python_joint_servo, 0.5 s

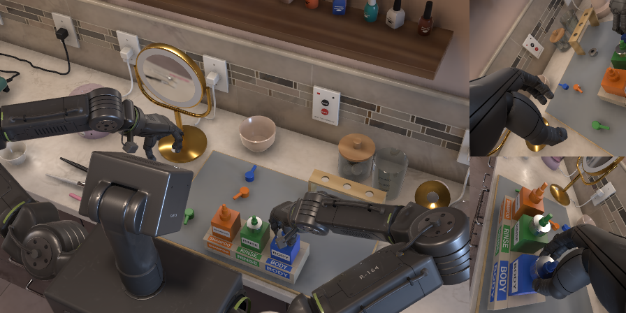R joints 113 42 -131 127 63 -29 42, 420 -68 990, -1 -2 -100, 54 84 -2, 28, tips 12 19 104, 20 59 105, 6 60 105, -8 34 51, -18 33 46. L joints 134 75 -122 133 87 -57 30, 425 220 1129, 0 0 -100, -86 50 0, 44, tips 13 -11 105, 20 -67 106, 5 -67 105, -8 -34 56, -18 -33 49. Torso joints 777. Base. Camera -331 -415 2192, 57 34 -75, 46 -89 -6
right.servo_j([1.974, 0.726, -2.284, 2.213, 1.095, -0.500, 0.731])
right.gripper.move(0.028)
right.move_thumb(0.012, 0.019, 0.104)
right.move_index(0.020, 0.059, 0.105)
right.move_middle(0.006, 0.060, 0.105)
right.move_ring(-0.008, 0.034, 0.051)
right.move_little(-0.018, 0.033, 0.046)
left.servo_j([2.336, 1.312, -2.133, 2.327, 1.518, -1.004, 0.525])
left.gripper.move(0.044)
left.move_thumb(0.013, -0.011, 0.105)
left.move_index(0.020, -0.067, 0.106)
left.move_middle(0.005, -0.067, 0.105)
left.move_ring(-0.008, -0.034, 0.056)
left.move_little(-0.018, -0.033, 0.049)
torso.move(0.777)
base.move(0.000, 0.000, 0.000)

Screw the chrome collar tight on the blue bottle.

right.servo_j([1.823, 0.486, -2.082, 2.293, 0.870, -1.412, 2.094])
right.gripper.move(0.013)
right.move_thumb(0.016, 0.038, 0.099)
right.move_index(0.019, 0.049, 0.103)
right.move_middle(0.005, 0.050, 0.102)
right.move_ring(-0.008, 0.034, 0.048)
right.move_little(-0.018, 0.034, 0.043)
left.servo_j([2.336, 1.313, -2.133, 2.328, 1.518, -1.004, 0.525])
left.move_thumb(0.013, -0.010, 0.105)
